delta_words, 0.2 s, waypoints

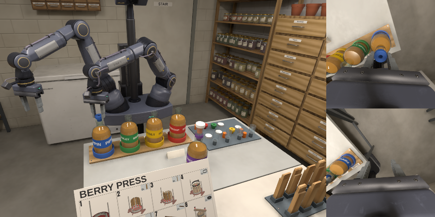R -596 416 835, 0 100 0, -99 0 16, 60. L -313 467 878, 0 100 0, -99 0 15, 36. Base. Camera 1447, 1 43 90, 100 -2 0

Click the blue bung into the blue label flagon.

R right 0 tipaway 0 L down 11 tipaway 0 close 10 B500500500
